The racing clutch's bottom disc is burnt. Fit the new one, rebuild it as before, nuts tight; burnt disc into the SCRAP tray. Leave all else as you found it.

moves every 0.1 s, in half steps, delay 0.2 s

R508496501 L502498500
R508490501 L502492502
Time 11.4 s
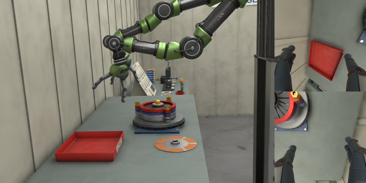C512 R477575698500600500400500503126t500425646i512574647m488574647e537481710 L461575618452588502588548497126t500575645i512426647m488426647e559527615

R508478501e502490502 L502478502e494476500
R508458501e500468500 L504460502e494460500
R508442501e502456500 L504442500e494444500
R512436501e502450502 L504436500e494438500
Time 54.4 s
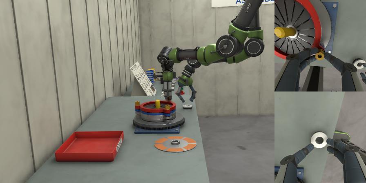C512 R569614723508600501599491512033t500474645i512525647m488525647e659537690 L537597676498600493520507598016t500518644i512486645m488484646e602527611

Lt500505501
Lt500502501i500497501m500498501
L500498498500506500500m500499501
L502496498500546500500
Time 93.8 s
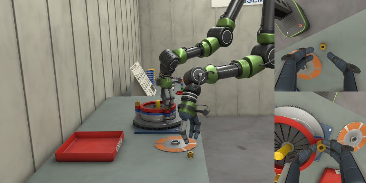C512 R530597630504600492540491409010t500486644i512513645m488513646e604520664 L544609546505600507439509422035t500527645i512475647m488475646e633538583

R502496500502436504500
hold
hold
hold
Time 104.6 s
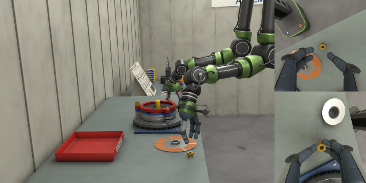C512 R550621712511599494586487450009t500487643i512513646m488513646e641537695 L544609546505600507439509422035t500527645i512475647m488475646e633538583

hold
hold
hold
hold
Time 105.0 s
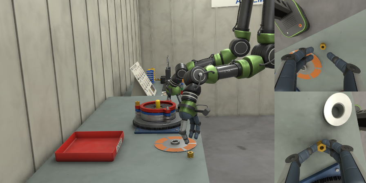C512 R550625712511599494586488450009t500487643i512513646m488513646e640537695 L544609546505600507439509422035t500527645i512475647m488475646e633538583

Rt500522490i500480491m500479490
Rt500508497i500493497m500492497
Rt500499500i500501500m500501500
Rt500498500i500502500m500502500
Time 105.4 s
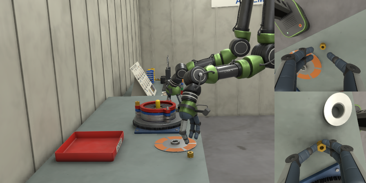C512 R550625712511599494586488450009t500487643i512513646m488514646e640537695 L544609546505600507439509422035t500527645i512475647m488475646e633538583

Rt500496500i500502500m500502500
Rt500495501i500503500m500503500
Rt500488502i500510500m500509500
Rt500486502i500511500m500510500
Rt500484503
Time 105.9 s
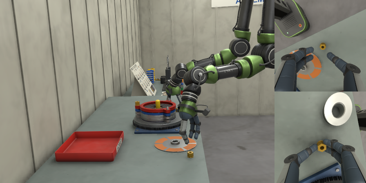C512 R550625712510599494586488450015t500485643i512517646m488518646e640537695 L544609546505600507439509422035t500527645i512475647m488475646e633538583

Rt500485502i500503500m500502500
R504502500t500486502i500499500
R502488502t500487502
R502470502t500489503
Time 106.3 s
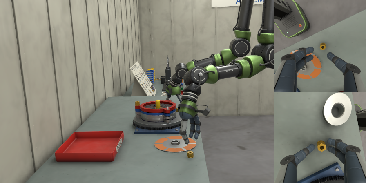C512 R550624712510599494586488450034t500476644i512527646m488527646e640537695 L544609546505600507439509422035t500527645i512475647m488475646e633538583

R502448502
R502428500t500505500
R504426500t500510499
R504436500
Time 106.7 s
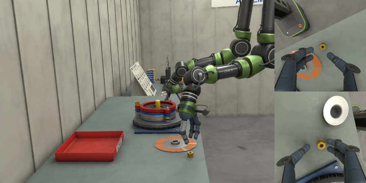C512 R550621712511599494586488450045t500463647i512525646m488526646e641537695 L544609546505600507439509422035t500527645i512475647m488475646e633538583

R502456500
hold
Rt500501500
Rt500501500
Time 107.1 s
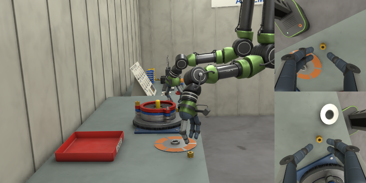C512 R550610712510599494586488450036t500472646i512525646m488526646e644537695 L544609546505600507439509422035t500527645i512475647m488475646e633538583

R502498500
hold
hold
hold
hold
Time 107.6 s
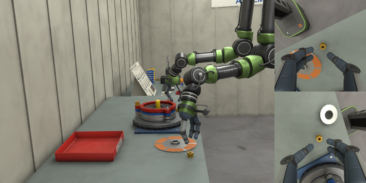C512 R550609712511599494586488450035t500474646i512525646m488526646e644537695 L544609546505600507439509422035t500527645i512475647m488475646e633538583

R502500498
hold
hold
hold
B501500500
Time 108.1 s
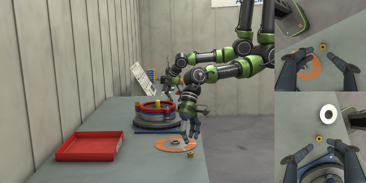C512 R550609711511599494586488450035t500474646i512525646m488526646e644537695 L544609546505600507439509422035t500527645i512475647m488475646e633538583

B508501499
B520502498
B533502497
B542503496
B545503495
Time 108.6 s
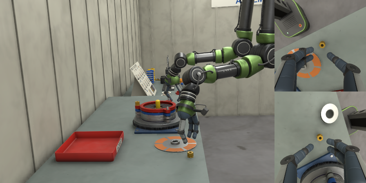C512 R548609712510599494586488450035t500474646i512525646m488526646e640537695 L541608547505600507438508422035t500527645i512475647m488475646e629538583

B542503496
B534503497
B521502498
hold
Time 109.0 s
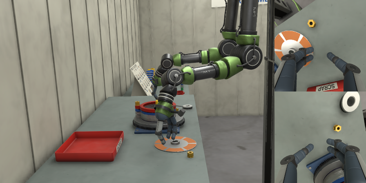C512 R528610715511599494585487449035t500474646i512525646m488526646e622537697 L519610550506600507437509423035t500527645i512475647m488475646e609538585

hold
hold
hold
hold
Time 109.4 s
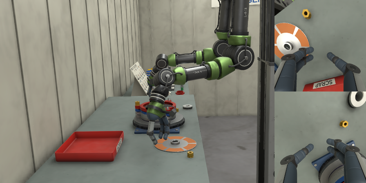C512 R524609715511599494585488448035t500474646i512525646m488526646e618537697 L515609550505600507437509423035t500527645i512475647m488475646e605538586

hold
hold
hold
hold
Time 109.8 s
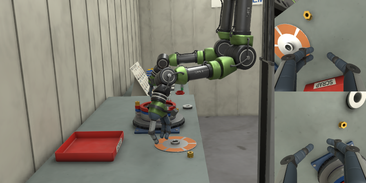C512 R524610715511599494585488448035t500474646i512525646m488526646e617537697 L515609550505600507437509423035t500527645i512475647m488475646e604538585

hold
hold
hold
hold
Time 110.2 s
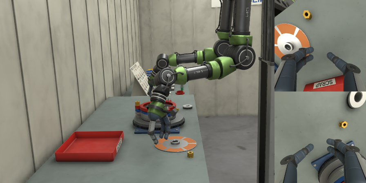C512 R524609715511599494585488448035t500474646i512525646m488526646e618537697 L515609550505600507437509423035t500527645i512475647m488475646e604538585

R500500500500522500500 L500472500500502500500
R504498500500546502500 L502442502500506500500
R506498500502578502500 L503406508500510500500
R504498502502602502500 L502386522500514500500
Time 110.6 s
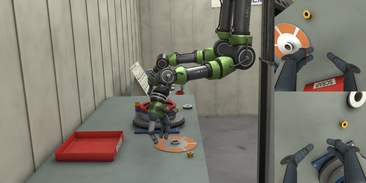C512 R524610715511599493584487447035t500474646i512525646m488526646e617537697 L514608550505600507437509423035t500527645i512475647m488475646e604538585

R502498502504618502500 L494388553500516500500
R500498502504626502500 L485408585500516500500
R500500502506628502500 L477440614500516500500
R500498502506630502500 L474468632500516500500
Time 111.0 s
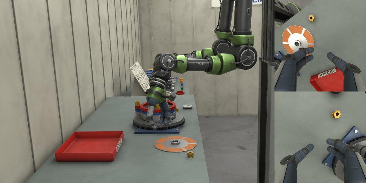C512 R525610715506599489549488413035t500474646i512525646m488526646e615537697 L514593553505600506432508427035t500527645i512475647m488475646e606538586

R502498502506630500500 L475486640500516500500
R502498502504630500500 L475494644500516500500
R502498502502628506500 L475496644502516502500
R504498502501628512500 L473498645502516502500
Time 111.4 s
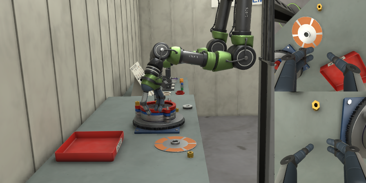C512 R524610715498600491480490402035t500474646i512525646m488526646e607536697 L510585573506600505426508433035t500527645i512475647m488475646e606538586

R506498502499628518500 L475498644502516502500
R506498500496628522500 L473498647500516500500
R506498500492628523500 L475498646500516500500
R504498502486628521500 L473498647502516500500
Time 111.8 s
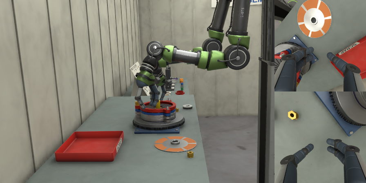C512 R524610715487599496422487439035t500474646i512525646m488526646e602535698 L505585596506600504420507440035t500527645i512475647m488475646e601537588

R504498502481628514500 L473498645502516502500
R502498502476628506500 L473498645502516502500
R502498500475628494500 L473498645500516500500
R500498500473628482500 L473498645500518500500
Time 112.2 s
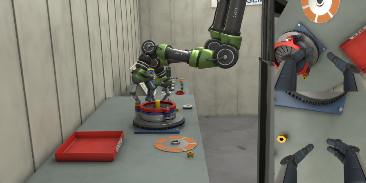C512 R524610715475597504403475505035t500474646i512525646m488526646e605536699 L501585619506600504415507448035t500527645i512475647m488475646e592536593

R500498500474628476500 L473500645502518500500
R500498500476628472500 L475506638502516502500
R500498500480628475500 L481526612502514502500
R502498498484624481500 L488546581502512502500
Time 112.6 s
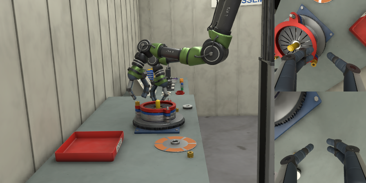C512 R524610715484599506430485570035t500474646i512525646m488526646e602535702 L496585642507600503411507456035t500527645i512475647m488475646e582532603

R504496498489610489500 L496550546
R504496496494590494500 L500544520
R504496496496558498500 L500536506
L502530500
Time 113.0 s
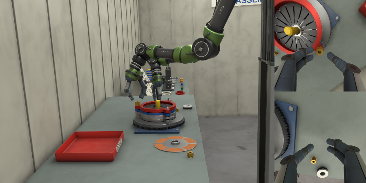C512 R524610716499600502489498599035t500474646i512525646m488526646e603535704 L493591658506600502408507462035t500527645i512475647m488475646e575528611

L500520498500500500500
hold
hold
hold
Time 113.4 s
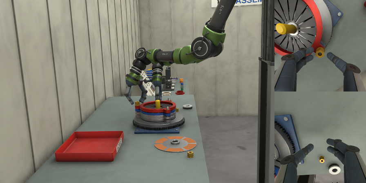C512 R524609715500600500514500599035t500474646i512525646m488526646e606536703 L493596659506600503407507463035t500527645i512475647m488475646e574528612

hold
hold
hold
hold
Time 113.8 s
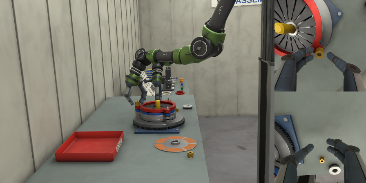C512 R524609715500600500514500599035t500474646i512525646m488526646e606536703 L493597659506600503407507463035t500527645i512475647m488475646e574528612

L502498494
R502498496
hold
L502500496
hold
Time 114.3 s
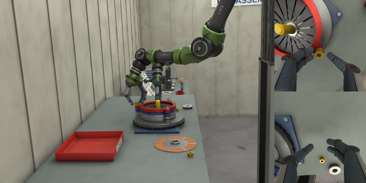C512 R524609715500600500514500599035t500474646i512525646m488526646e606536703 L493597658506600503407507463035t500527645i512475647m488475646e574528612

hold
L502498498
hold
L504500498
L508502497
hold
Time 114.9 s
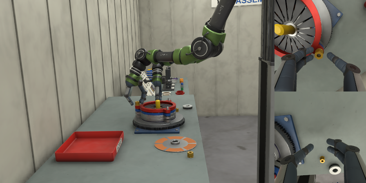C512 R524609715500600500514500599035t500474646i512525646m488526646e606536703 L493597658506600503407507463035t500527645i512475647m488475646e574528612

hold
hold
hold
Lt500497500i500504500m500503500
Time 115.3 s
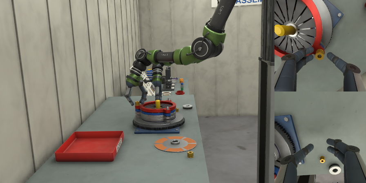C512 R524609715500600500514500599035t500474646i512525646m488526646e606536703 L493597658506600503407507463035t500527645i512475647m488475646e575528611

Lt500495500i500506500m500504500
Lm500504500
Lt500495500i500506500m500504500
Lt500495500i500506500m500504500
L502498498t500495500i500506500m500504500
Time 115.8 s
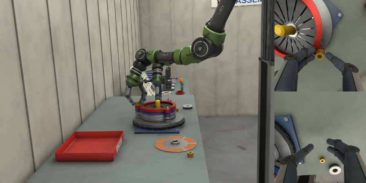C512 R524609715500600500514500599035t500474646i512525646m488526646e606536703 L493597658506600503407507463026t500522645i512480647m488478646e575528611

Lt500495500i500506499m500504500
Lt500495500i500506499m500504500
Lt500501500i500505500m500504500
Lt500495498i500504499m500504499
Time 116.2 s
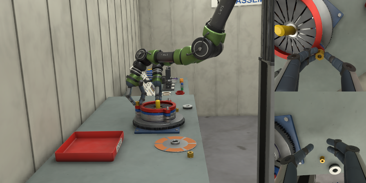C512 R524609715500600500514500599035t500474646i512525646m488526646e606536703 L493597658506600503407507463016t500517646i512486647m488482646e575528611

Lt500481491i500513494m500514494
Lt500469482i500522488m500523489
Lt500466479i500524487m500526487
Lm500526487
Lt500469481
